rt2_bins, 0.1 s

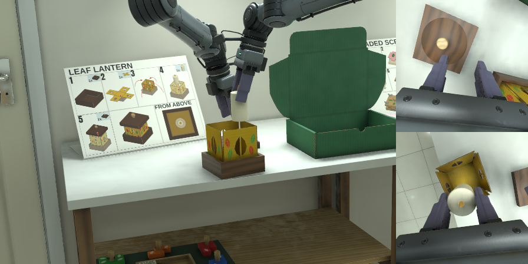R 31 19 202, -6 30 -95, 98 19 0, 43. L 221 37 114, 12 -22 -97, -88 -48 0, 48. Base. Camera -1527 85 481, 97 3 -23, 2 -100 -6

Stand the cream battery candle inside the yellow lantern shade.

0 127 133 128 128 128 128 164 140 127 123 125 126 130 125 128 128 128
